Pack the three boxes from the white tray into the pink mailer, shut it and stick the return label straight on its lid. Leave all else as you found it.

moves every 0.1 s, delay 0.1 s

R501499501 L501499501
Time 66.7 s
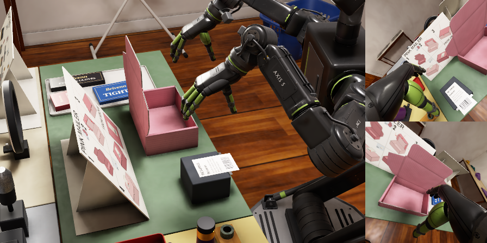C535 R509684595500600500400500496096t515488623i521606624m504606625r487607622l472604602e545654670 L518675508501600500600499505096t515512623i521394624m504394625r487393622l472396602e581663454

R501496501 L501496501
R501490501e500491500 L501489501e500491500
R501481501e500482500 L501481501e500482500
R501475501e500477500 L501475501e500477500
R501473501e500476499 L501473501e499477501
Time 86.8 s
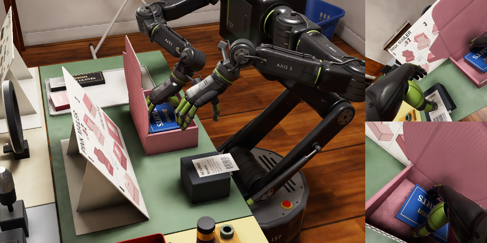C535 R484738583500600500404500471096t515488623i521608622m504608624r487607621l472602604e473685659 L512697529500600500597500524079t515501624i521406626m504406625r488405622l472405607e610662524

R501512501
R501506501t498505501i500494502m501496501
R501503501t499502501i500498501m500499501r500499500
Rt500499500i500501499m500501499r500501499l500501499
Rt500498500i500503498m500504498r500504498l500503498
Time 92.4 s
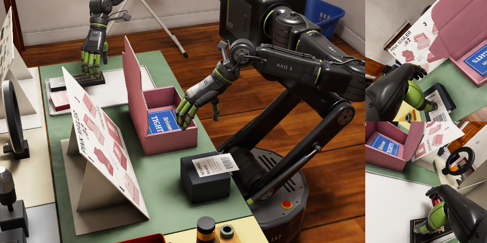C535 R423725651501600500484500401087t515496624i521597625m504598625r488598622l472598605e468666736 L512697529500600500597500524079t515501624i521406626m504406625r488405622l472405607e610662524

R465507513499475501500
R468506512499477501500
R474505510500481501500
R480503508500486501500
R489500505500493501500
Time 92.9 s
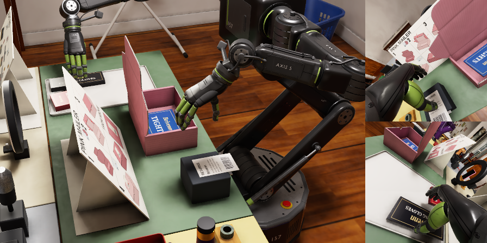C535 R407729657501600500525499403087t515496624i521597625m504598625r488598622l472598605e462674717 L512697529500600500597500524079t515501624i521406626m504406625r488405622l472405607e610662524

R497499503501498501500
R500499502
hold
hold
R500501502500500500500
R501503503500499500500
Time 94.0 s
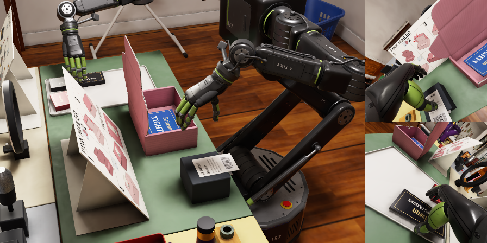C535 R405734660500600500531500405087t515496624i521597625m504598625r488598622l472598605e461676712 L512697529500600500597500524079t515501624i521406626m504406625r488405622l472405607e610662524

R502514496
R503509495
R503506495
R502505496t500501500
R502507498t500504501
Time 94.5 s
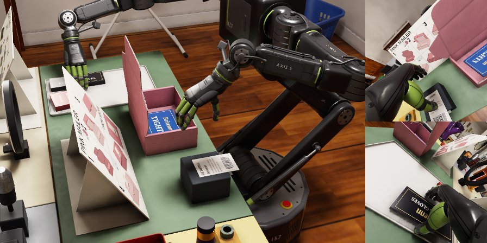C535 R406740657500600500532500405090t515492624i521597625m504598625r488598622l472598605e461679708 L512697529500600500597500524079t515501624i521406626m504406625r488405622l472405607e610662524

hold
Rt500512501i500494500m500494500r500494500l500497501
Rt500518501i500488500m500488500r500488500l500492503
Ri500489500m500488500r500488500
Rt500511501i500489500m500488500r500489500l501488502
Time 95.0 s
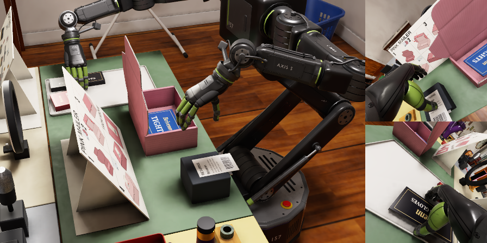C535 R406741657499600502532502405080t515496624i521591626m504591625r488591622l472594607e461679708 L512697529500600500597500524079t515501624i521406626m504406625r488405622l472405607e610662524

Rt500502501i500499500m500500501r500496500l501493501
Rt500508501i500498500m500501500r500499500
Rt500515500i500497500m500501500r500499500
Ri500495500r500499500
Rt501514500i500493500m500497500l500499500
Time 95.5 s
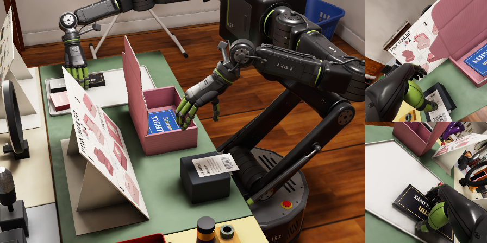C535 R406742657500600500532500405066t515505625i521586625m504586625r487584622l473585609e461680708 L512697529500600500597500524079t515501624i521406626m504406625r488405622l472405607e610662524

Ri500492500m500496500l500498500
hold
Rt500514500
hold
R500500502
R500492502
R502484501500502500500
R510478498500508500500e504487530
R520479495500513500500
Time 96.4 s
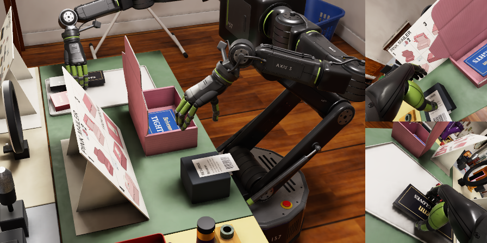C535 R407738657500600501529501404065t515506625i521586626m504586625r487585622l473582609e461679710 L512697529500600500597500524079t515501624i521406626m504406625r488405622l472405607e610662524

R528482494500518500500
R533486492499523500500
R536488490499525500500
R538489488500525500500
R540489488500526499500
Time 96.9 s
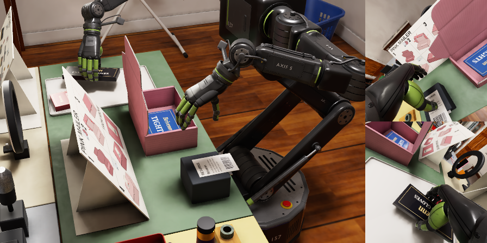C535 R423730652499600501491501400065t515506625i521586626m504586625r487585622l473582609e467672733 L512697529500600500597500524079t515501624i521406626m504406625r488405622l472405607e610662524

R540489488499526499500
R539489489499525499500
R538489489500526499500
R538488489500527499500
R540488488500528500500
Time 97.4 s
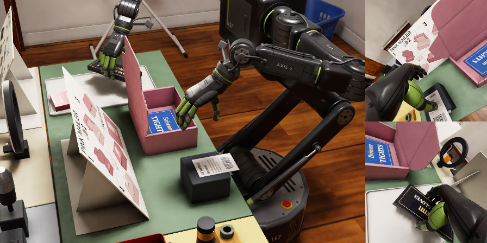C535 R444725646500600501446501416065t515506625i521586626m504586625r487585622l473582609e471667741 L512697529500600500597500524079t515501624i521406626m504406625r488405622l472405607e610662524

R541488487500530500500
R542488486500530500500
R541488484500529500500
R538489479500526500500
R533493470500520500500e483500427
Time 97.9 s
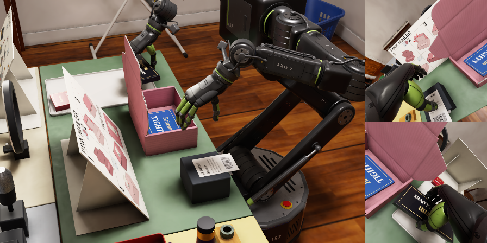C535 R466718638499600499410499456065t515506625i521586626m504586625r487585622l473582609e463668725 L512697529500600500597500524079t515501624i521406626m504406625r488405622l472405607e610662524

R528496460501513499500e490500423
R523499450501506499500e498496424
R520501444e504485429
R517502442e510484433
R516503442500500500500e516495438
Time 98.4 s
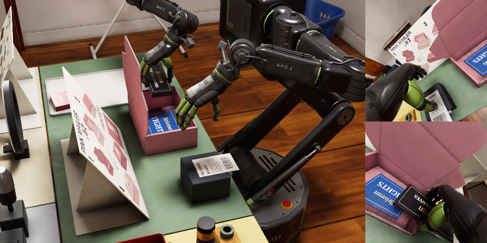C535 R479718612500600500404500471065t515506625i521586626m504586625r487585622l473582609e460665686 L512697529500600500597500524079t515501624i521406626m504406625r488405622l472405607e610662524

R515502441e520502442
R514502448e521505451
R510502462e518511465
R506500477e512508479
R502499491
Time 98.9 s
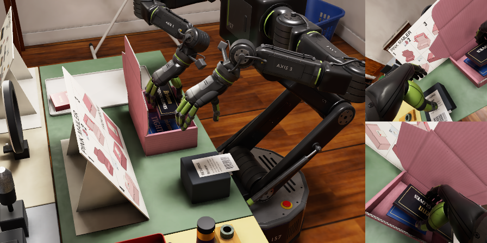C535 R486719585500600501404500471065t515506625i521586626m504586625r487585622l473582609e470666659 L512697529500600500597500524079t515501624i521406626m504406625r488405622l472405607e610662524

hold
hold
hold
R494506499
R488514497
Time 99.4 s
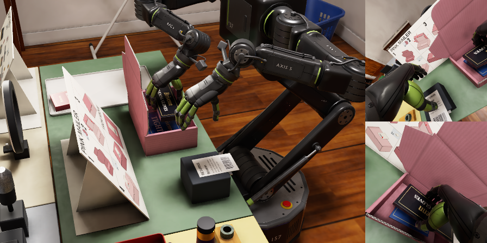C535 R486721584500600500404500471065t515506625i521586626m504586625r487585622l473582609e471667657 L512697529500600500597500524079t515501624i521406626m504406625r488405622l472405607e610662524

R490525498e501523502
R497532500e504533501
R500532501e506533500
R501525501499500500500e506528501
R501516501e505521501 L501499501
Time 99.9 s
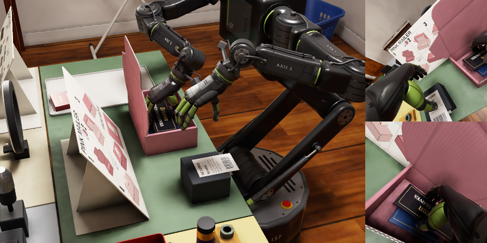C535 R483736583500600500404500471065t515506625i521586626m504586625r487585622l473582609e472682658 L512697529500600500597500524079t515501624i521406626m504406625r488405622l472405607e610662524

R500508501t501510500i500494500e503512501
Rt500503500i500498500m500499500r500499500e502507500
Rt500499500i500501500m500501500r500501500l500501500
R501500501t500497500i500503500m500504500r500504500l500504500
Rt500496500i500505500m500506500r500506500l500505500
